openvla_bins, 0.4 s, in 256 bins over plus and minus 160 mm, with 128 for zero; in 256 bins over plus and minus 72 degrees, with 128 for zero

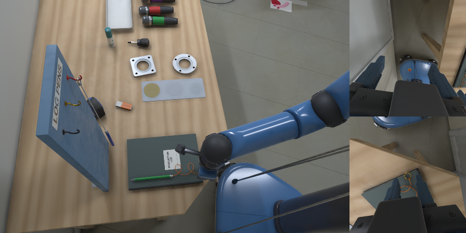R 93 176 840, -5 43 90, -14 89 -43, 35. L -114 389 586, -6 42 90, 9 -90 43, 94. Camera 1683, 6 -42 -90

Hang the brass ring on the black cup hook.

127 137 148 128 128 128 65 128 128 128 128 128 128 255
